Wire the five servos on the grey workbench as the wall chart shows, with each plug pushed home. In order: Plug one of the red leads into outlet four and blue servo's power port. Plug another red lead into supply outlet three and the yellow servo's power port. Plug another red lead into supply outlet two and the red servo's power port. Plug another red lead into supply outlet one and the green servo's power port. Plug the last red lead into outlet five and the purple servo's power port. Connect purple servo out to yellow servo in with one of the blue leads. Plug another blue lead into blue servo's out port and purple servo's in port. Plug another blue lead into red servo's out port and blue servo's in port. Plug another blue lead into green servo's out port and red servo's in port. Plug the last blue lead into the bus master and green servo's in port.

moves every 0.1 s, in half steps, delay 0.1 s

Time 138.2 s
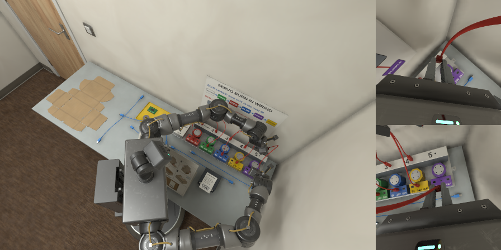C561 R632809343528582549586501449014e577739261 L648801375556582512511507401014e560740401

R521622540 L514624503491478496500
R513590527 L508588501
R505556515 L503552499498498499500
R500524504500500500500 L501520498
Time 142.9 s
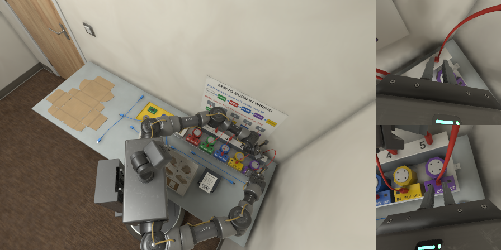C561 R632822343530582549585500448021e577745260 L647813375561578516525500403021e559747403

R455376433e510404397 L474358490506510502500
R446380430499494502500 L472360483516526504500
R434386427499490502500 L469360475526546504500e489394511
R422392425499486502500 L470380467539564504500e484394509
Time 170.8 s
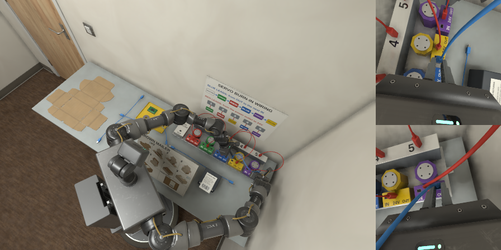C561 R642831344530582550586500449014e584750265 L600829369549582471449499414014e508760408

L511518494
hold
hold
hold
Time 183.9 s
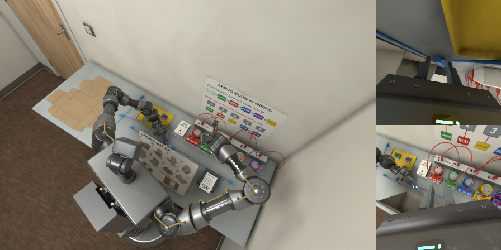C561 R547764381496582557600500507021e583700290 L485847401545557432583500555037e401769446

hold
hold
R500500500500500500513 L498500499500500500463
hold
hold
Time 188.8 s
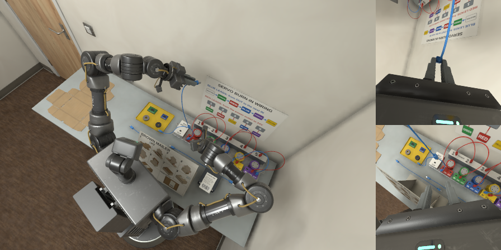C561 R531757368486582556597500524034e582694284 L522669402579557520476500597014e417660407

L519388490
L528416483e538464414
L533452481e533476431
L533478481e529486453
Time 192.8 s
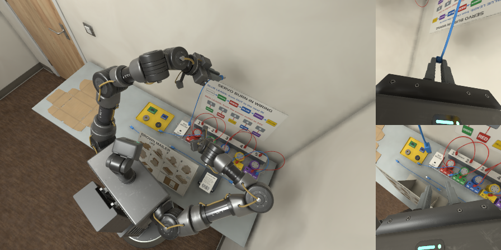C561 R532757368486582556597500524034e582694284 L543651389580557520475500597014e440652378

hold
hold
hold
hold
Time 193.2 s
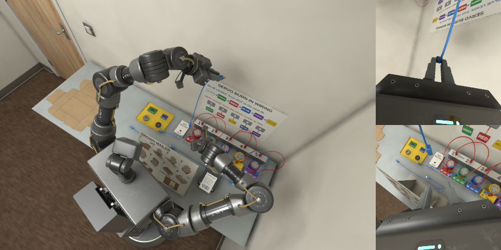C561 R532757368486582556597500524034e582694284 L543651389580557520475500597014e440652378

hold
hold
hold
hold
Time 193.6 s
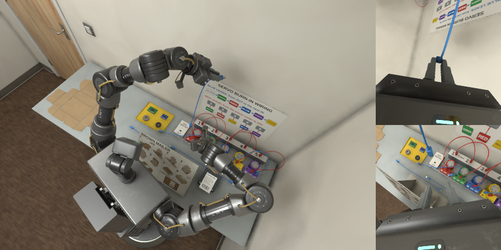C561 R532757368486582556597500524034e582694284 L543651389580557520475500597014e440652378

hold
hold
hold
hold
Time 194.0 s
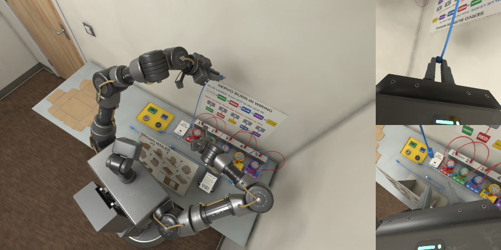C561 R532757368486582556597500524034e582694284 L543651389580557520475500597014e440652378

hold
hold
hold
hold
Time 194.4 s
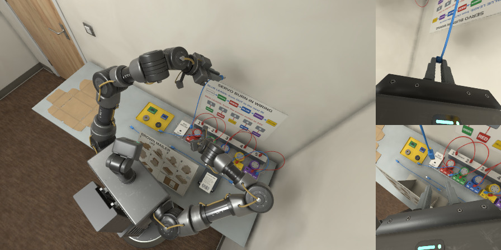C561 R532757368486582556597500524034e582694284 L543651389580557520475500597014e440652378

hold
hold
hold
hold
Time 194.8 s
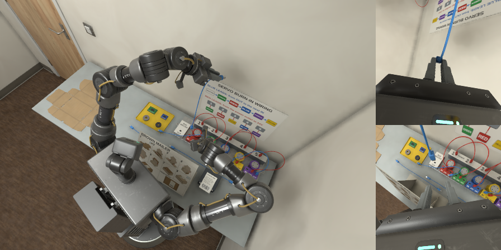C561 R532757368486582556597500524034e582694284 L543651389580557520475500597014e440652378

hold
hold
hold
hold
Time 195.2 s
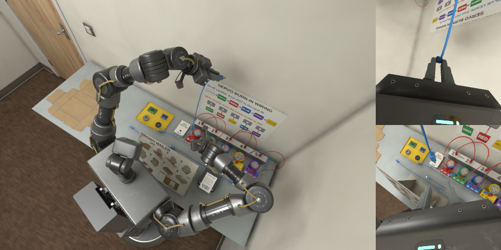C561 R532757368486582556597500524034e582694284 L543651389580557520475500597014e440652378

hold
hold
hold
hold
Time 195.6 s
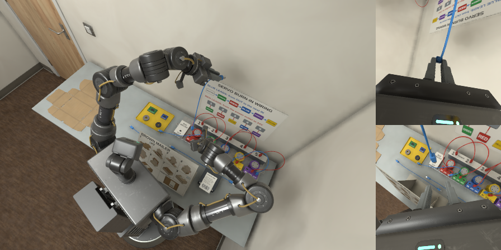C561 R532757368486582556597500524034e582694284 L543651389580557520475500597014e440652378

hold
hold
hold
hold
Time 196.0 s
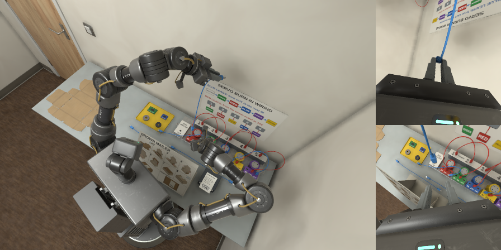C561 R532757368486582556597500524034e582694284 L543651389580557520475500597014e440652378

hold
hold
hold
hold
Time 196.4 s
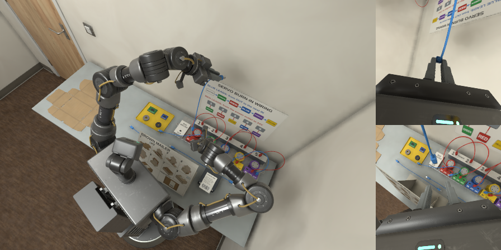C561 R532757368486582556597500524034e582694284 L543651389580557520475500597014e440652378

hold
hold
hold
R496502509
R493506523501502498500
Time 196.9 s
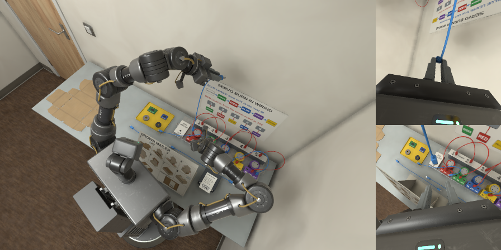C561 R531757369486582556597500524034e582694284 L543651389580557520475500597014e440652378

R488510547501504498500
R483514566500506500500
R480516578500506500500
R482518581500506500500
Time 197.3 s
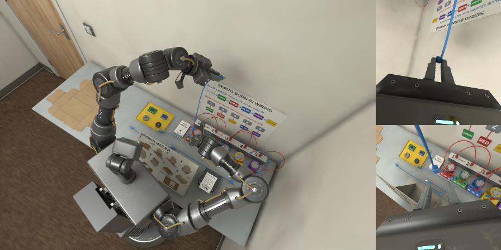C561 R528760381488582556598500521034e579694296 L543651389580557520475500597014e440652378

R487514561
R492508538
R497502514
hold
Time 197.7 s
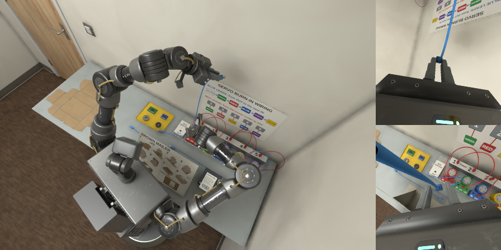C561 R527761388489582556598500520034e575696304 L543651389580557520475500597014e440652378

hold
hold
hold
R500498500
R501498496e498492493
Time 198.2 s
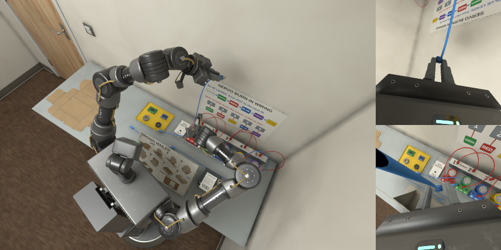C561 R527761388489582556598500520034e575696304 L543651389580557520475500597014e440652378

R502498494
R503498493
hold
hold
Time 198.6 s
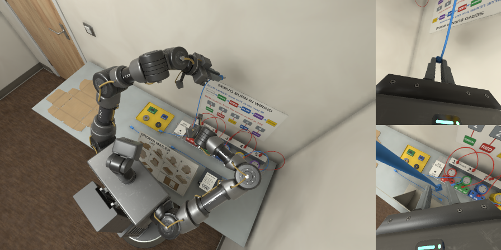C561 R527761387489582556598500520034e575695303 L543651389580557520475500597014e440652378

hold
hold
hold
hold
hold
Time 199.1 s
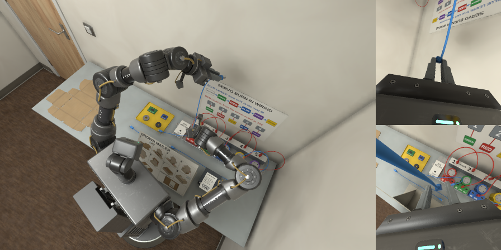C561 R527761387489582556598500520034e575695303 L543651389580557520475500597014e440652378

R500500500
R500500500500500500466
hold
hold
hold
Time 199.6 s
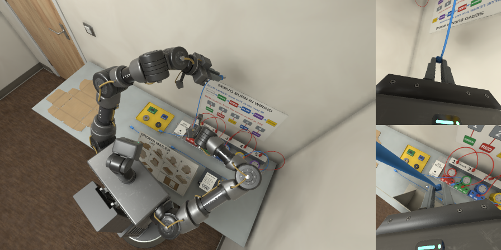C561 R527761387489582556598500520014e575695303 L543651389580557520475500597014e440652378

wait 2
B500500496
B500500483
B500500466
R503500497 L504500495 B500500455
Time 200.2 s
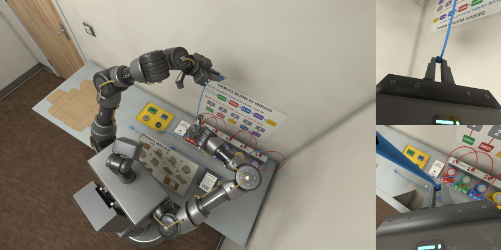C561 R529761385491582556599500517014e575695297 L545651387580557518478500598014e444652378

B500500459
B500500474
hold
R493500506
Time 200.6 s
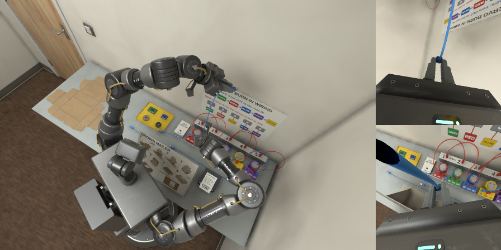C561 R539761375496582558600500507014e575695285 L555651374581557510488499599014e451652377

hold
L497500503
hold
hold
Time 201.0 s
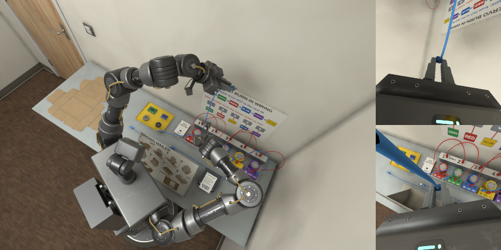C561 R538761376496582557600500507014e575695286 L554651377582557510488500599014e450652378

hold
hold
L497502503498500499500
L501516498491496501500
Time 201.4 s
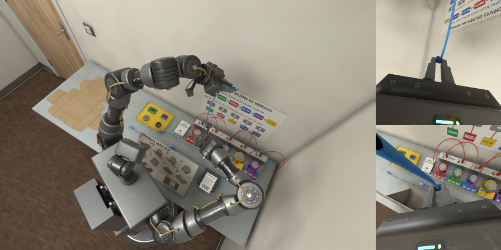C561 R538761376496582557600500507014e575695286 L554651376581557510488500599014e450652378

R503500497 L505538491482490502500
R517506489500504500500 L510576485464480503500
R537514482500508500500 L511608483448472506500
R569526467497516501500 L514630482439466508500e526542587
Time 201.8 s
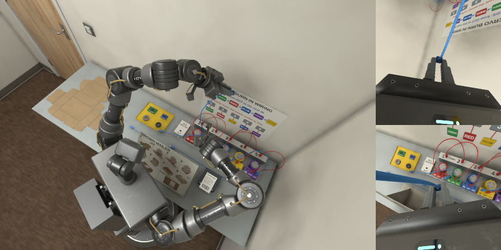C561 R541762374497582557600500505014e576696284 L555663373580560507476520595014e452656388

R600538453496522500500 L515638478434464509500e527544579
R621546437497526501500 L516642474434462511500e535550571
R627548431498528499500 L516644470433460513500e546558565
R630548430498528499500 L515644472435458513500
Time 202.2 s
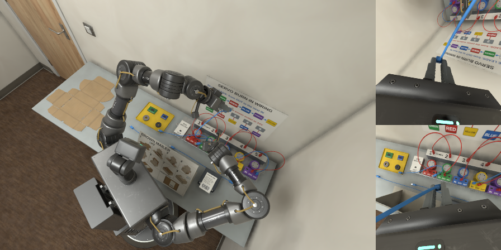C561 R558769366504583556600500492014e584703270 L558687370576565500456551574014e459665402

R629548432498528499500 L515644473436456516500
R629548434500528500500e520544420 L513642477436454516500
R629548434500530500500e514540426 L513642477437454518500
R630548435501530498500e512542432 L512642475439454519500
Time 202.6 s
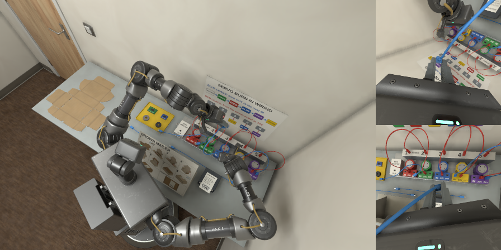C561 R587779351516583553596500471014e588712255 L561718364569571492432569524014e470680412

R628550436501528498500e510546442 L512642475440454522500
R623562449501526498500e510550459 L515642473442452522500
R616576466503524499500e509554476 L514642475443450525500
R602596492503518499500 L513640477445450526500
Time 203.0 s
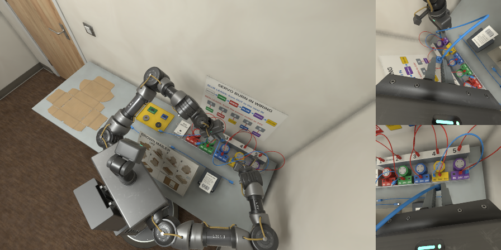C561 R608789342524583550590500456014e590722247 L564742360564576485423561482014e482697417

R587610514501514498500 L513642477447448527500
R566622541501508498500 L518642481449450525500
R549624556e507574571 L523640490454454525500
R534622556e503574576 L533638504459458523500e520574504
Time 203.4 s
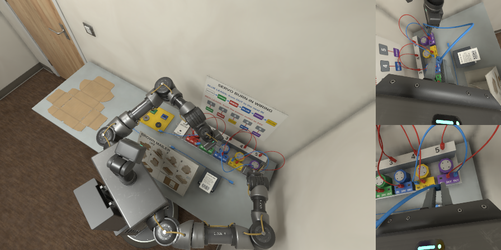C561 R624810345528583549586500449014e592735256 L567769356556580478428534439014e490719419

R524612548e497570568 L540636518466464521500e521620502
R513584533 L549630530471468519500e518626498
R505552519 L550630537476472518500
R500522511 L560618549483478511500
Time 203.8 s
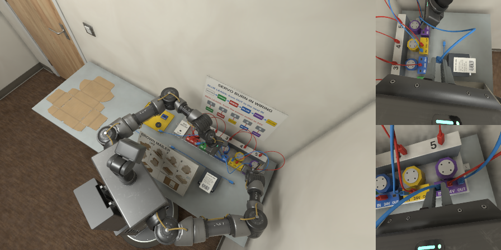C561 R629830353529582549586500449014e591746265 L575795359550582472442508419014e494740418

L564612557489488506500
L563606563
L560600562500498500500
R499500502 L546590548
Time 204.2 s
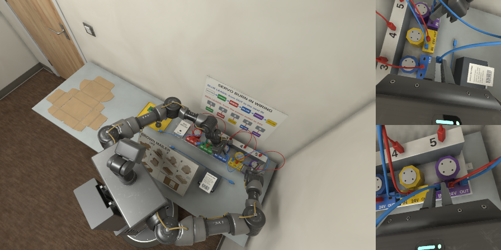C561 R629832353529582549586500449014e591747266 L588820371548582470449499414014e497753412

L529576531
L514552514
L504530506
L501510503501500498500
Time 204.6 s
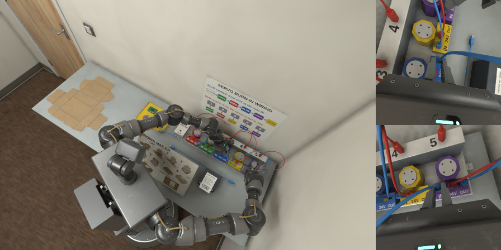C561 R629832354529582549586500449014e591747266 L592831375549582471449499414014e499759407

hold
hold
hold
hold
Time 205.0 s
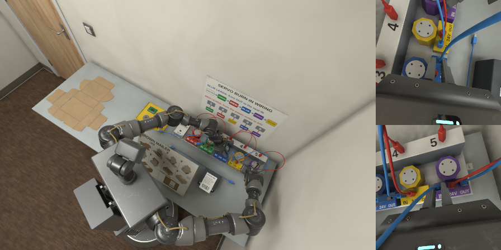C561 R629832354529582549586500449014e591747266 L592832375549582471449500414014e499760407

hold
hold
R499502502 L499502502
R501504503501500498500 L499504502501500498500
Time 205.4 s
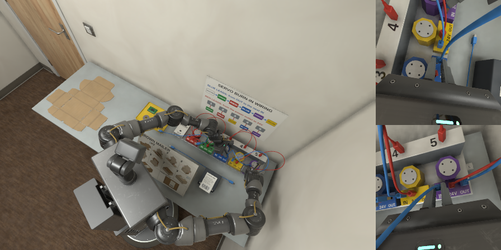C561 R629832354529582549586500449014e591747266 L592832375549582471449500414014e499760407

R501508503 L499508502
R499510502 L500510500
R499512502 L500512500
R500512500 L500512500
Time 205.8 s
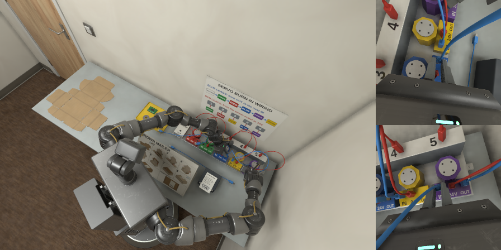C561 R629833354530582549586499449014e591749267 L592833375550582471449501414014e498761407

R500512500 L500512500
R500514500 L500516500
R500518500 L500520500
R499520502 L500524500
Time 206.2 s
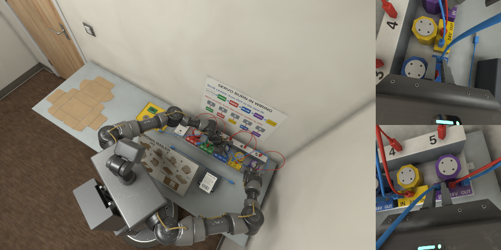C561 R629835354530581550586499449014e591750267 L591834376551581471449501414014e498762407

R499522502 L503524499
R500522500 L501522498e505502493
R500526500 L503526499
R501530503499500504500 L503528499
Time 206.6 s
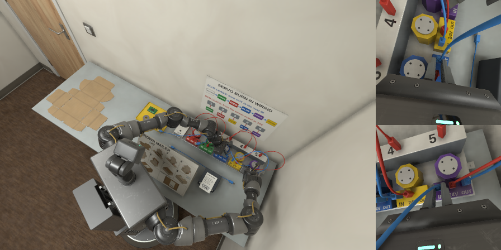C561 R629836354531581550586499449014e591751267 L591836376551581471449501414014e498762407

R501530503 L503528499
hold
R500518500 L500518500
R500514500 L500514500
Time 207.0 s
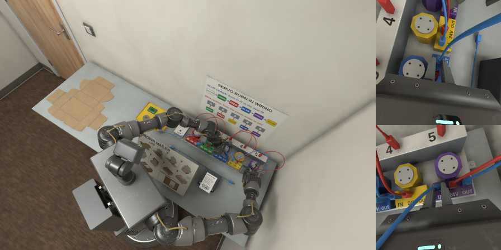C561 R629837354531581550586499448014e591752267 L591837376551581471449501414014e498763407

R500510500 L500508500
R500506500 L500504500
R500500500 L500500500
R500496500 L500496500
